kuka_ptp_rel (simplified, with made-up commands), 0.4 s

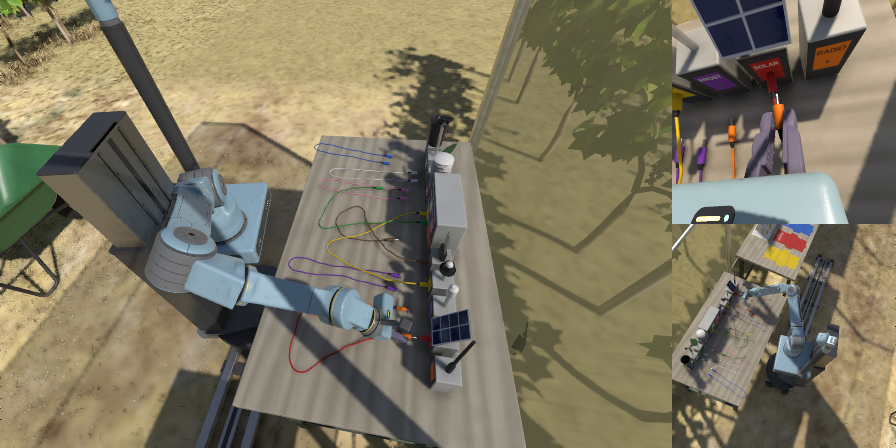R joints 74 63 52 96 58 -12 74, 609 -399 74, 75 -13 -64, -17 -99 1, 10. Torso joints 520. Camera 492 -643 812, -4 63 -77, 100 0 -6

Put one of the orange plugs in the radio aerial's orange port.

PTP_REL {A1 -7.64, A2 -0.23, A3 -17.24, A4 -12.59, A5 -0.25, A6 19.14, A7 -3.97}
GRIP(0.4)
